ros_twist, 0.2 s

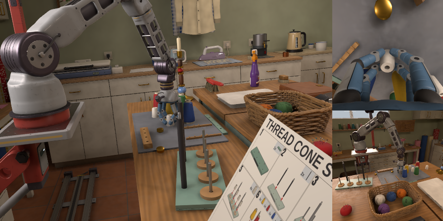R 654 385 31, 1 0 -100, -78 62 0, 8, tips 19 -12 146, 18 12 146, -18 12 146, -18 -12 146. Base. Camera 487 -947 458, 11 96 -27, 99 -14 -8

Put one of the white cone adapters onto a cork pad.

twist: {linear: {x: 0.000, y: 0.000, z: 0.073}, angular: {x: 0.00, y: 0.00, z: 0.00}}
gripper: {position: 0.000}
thumb: {thumb_x: 0.000, thumb_y: 0.000, thumb_z: 0.000}
index: {index_x: 0.000, index_y: 0.000, index_z: 0.000}
middle: {middle_x: 0.000, middle_y: 0.000, middle_z: 0.000}
ring: {ring_x: 0.000, ring_y: 0.000, ring_z: 0.000}
cmd_vel: {linear: {x: 0.000, y: 0.000}, angular: {z: 0.00}}
